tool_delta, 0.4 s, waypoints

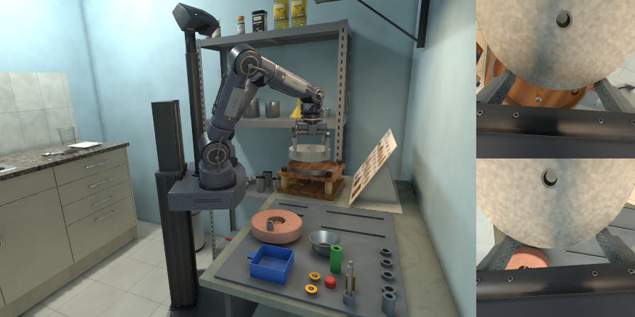R 277 271 1082, -2 100 -4, 99 1 -15, 110. L 301 273 1225, 0 100 4, -99 0 15, 110. Base. Camera 503, -1 25 97, 100 5 0

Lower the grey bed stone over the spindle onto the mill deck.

R563532471498505495499 L462474474501505495500 B500500500
